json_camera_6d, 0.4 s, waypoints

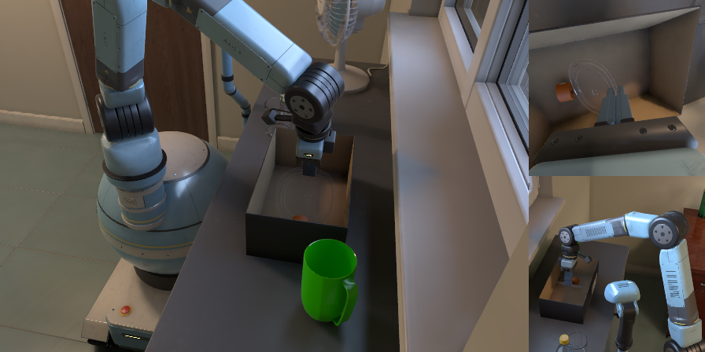R 98 -16 976, 4 58 81, 19 -80 56, 5. Camera 693, 1 -79 -62
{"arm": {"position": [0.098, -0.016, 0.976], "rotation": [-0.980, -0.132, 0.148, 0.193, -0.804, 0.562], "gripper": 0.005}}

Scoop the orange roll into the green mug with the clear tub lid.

{"arm": {"position": [0.090, 0.006, 0.946], "rotation": [-0.980, -0.132, 0.148, 0.193, -0.803, 0.564], "gripper": 0.000}}
